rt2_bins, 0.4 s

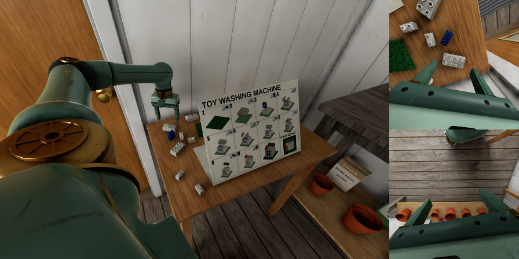R 431 -227 965, 0 0 -100, 0 100 0, 110. L 390 627 834, 0 0 -100, -69 73 0, 78. Base. Head 55 42. Camera 150 69 1296, 43 61 -67, 82 -57 0

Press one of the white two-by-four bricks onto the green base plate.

0 128 128 128 128 128 128 0 131 129 114 129 127 130 74 128 128 128 128 128
